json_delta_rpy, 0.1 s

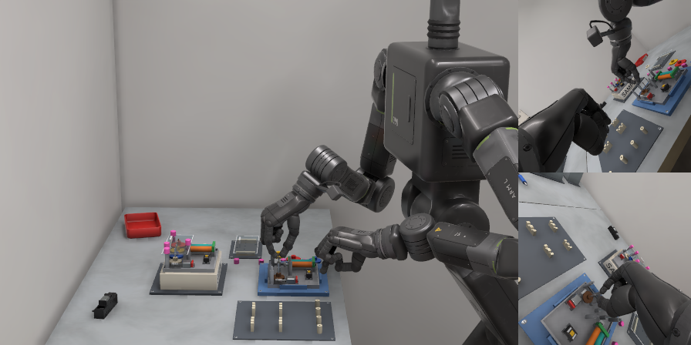R 315 -77 79, 4 -7 -100, 99 17 3, 0, tips 15 37 123, 16 56 124, 6 44 72, -10 40 65, -21 39 58. L 249 101 106, 52 -25 -82, -64 53 -56, 0, tips 21 -44 80, 17 -48 125, 6 -44 74, -10 -40 66, -22 -39 59. Base. Camera 614 1689 762, -14 -95 -27, -99 14 0

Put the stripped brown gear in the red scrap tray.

{"right": {"position": {"x": 0.5, "y": 1.0, "z": -1.9}, "rotation": {"roll": 0.1, "pitch": 0.0, "yaw": 0.6}, "grip": 0.06}}
